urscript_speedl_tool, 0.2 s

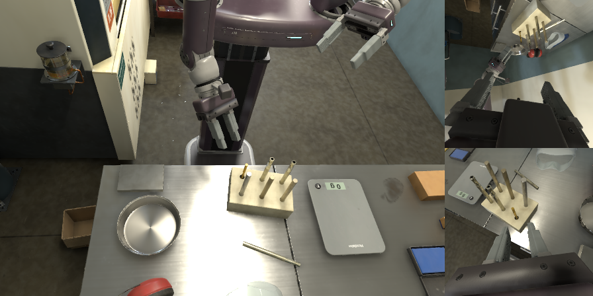R 89 578 440, 42 74 -53, -78 0 -62, 34. L 320 380 567, -61 59 -53, 47 -27 -84, 94. Camera 730, 10 81 58, 99 -13 0

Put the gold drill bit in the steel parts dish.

speedl(in_tool([0.017, -0.043, 0.107, -0.07, 0.03, 0.05]), a=5) # right
rq_move(163) # right
speedl(in_tool([0.001, -0.001, -0.005, 0.00, 0.00, 0.00]), a=5) # left
rq_move(0) # left
